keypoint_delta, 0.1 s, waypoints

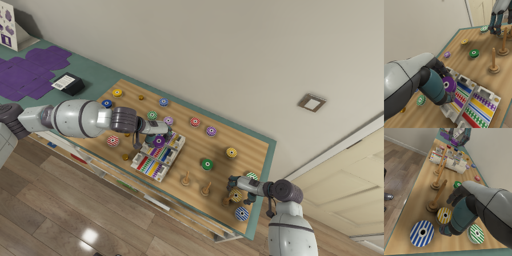R 317 881 237, -6 99 -8, -72 1 70, 73, tips 21 12 153, 30 105 155, 6 105 154. L -77 771 441, 1 100 0, -83 0 -55, 50, tips 22 -24 153, 30 -94 154, 5 -96 154. Base. Camera 944, 9 82 57, 99 -10 0

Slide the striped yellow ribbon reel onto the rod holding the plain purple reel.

R500500500503500497496500503t500500500i500500500m500500500 L560486453511500510490500489t501486498i500511499m500505499 B501500500
